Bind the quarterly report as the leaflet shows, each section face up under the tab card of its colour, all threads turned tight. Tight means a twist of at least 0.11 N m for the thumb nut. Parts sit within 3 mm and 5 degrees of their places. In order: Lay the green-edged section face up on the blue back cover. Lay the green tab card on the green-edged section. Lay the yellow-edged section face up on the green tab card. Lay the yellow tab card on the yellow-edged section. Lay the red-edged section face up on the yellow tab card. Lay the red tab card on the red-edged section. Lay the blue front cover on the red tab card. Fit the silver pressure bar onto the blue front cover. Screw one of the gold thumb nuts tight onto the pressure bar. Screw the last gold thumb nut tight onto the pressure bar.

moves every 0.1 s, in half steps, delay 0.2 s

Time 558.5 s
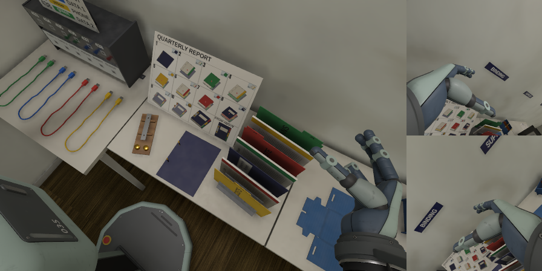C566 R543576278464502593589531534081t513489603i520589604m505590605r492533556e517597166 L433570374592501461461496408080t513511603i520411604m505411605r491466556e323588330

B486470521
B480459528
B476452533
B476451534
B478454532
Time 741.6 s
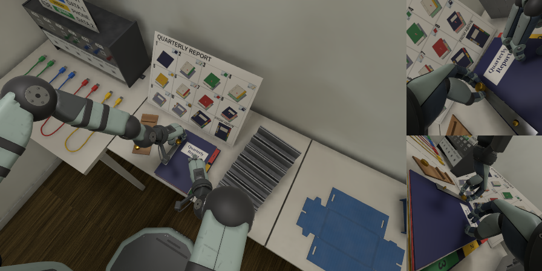C566 R487705309491589544485455588015t513527603i520555606m505555605r492533556e507608260 L470702336500600501430501429019t513477604i521444605m504445605r491464547e410598312

Rt497469502 L531502515498500499500r500502505
L504500525498500499500i500501500r500501504
Rt498470502 L472500526t501491499
L458500507t500488499r500500501
L463500477t500490499
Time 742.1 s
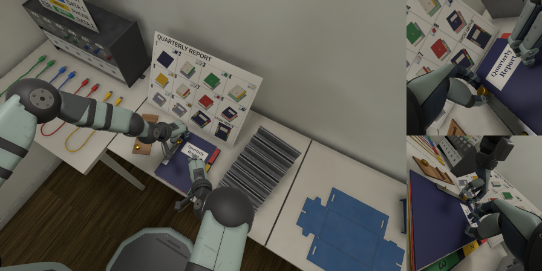C566 R487705309491589544485455588015t513527603i520555606m505555605r492533556e507608260 L472703339500600500430500429031t514487605i521443605m504443605r491465551e412599312

L489500458t500498500i499499500m501500500r500501502
L518500453t499501500r500501503
R503522492 L543502462i500505499
L551504481i500510499
Rt497469501 L538502513t500501500
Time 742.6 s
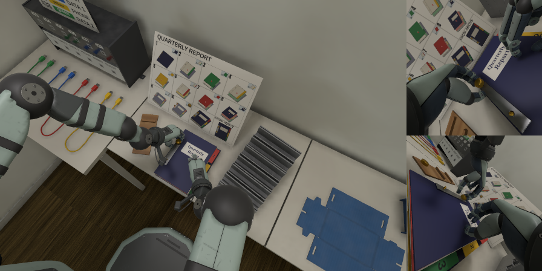C566 R487705309491590544485455588015t513527603i520555606m505555605r492533556e507608260 L469702334501600501430501428026t513477604i520437606m504439606r491466554e409597313

R501522492 L513500542i500501500
L481500544i500499500
L456500536e465500511
Rt496469501 L447502512t492496500e459496514
L458500486t489492499
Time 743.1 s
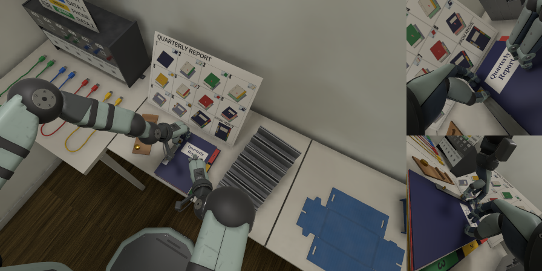C566 R487704309491589544485455588015t514527603i520555606m505555605r492533556e507608260 L473702338501600499429500429027t522483605i520444605m505443605r491466554e413599312

Rt496469501 L491500459t497497500r500500501
L521500452
L544502462t501500500
L551502481i501509499
L538500513m501505499
